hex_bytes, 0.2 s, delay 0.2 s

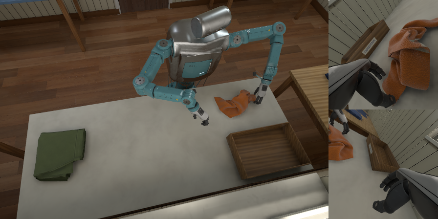R 247 1047 455, 0 100 0, 83 0 -55, 40, tips 15 19 125, 22 74 125, 4 74 125. L 716 1183 700, 1 100 4, 15 -4 99, 59, tips 15 -10 124, 21 -84 125, 4 -84 125. Base. Camera 1208, 2 89 45, 100 -3 0

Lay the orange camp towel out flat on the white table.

80080080080080080094B8008008008008008008008008008047FD822800800800606800800800800800800800800800800800800
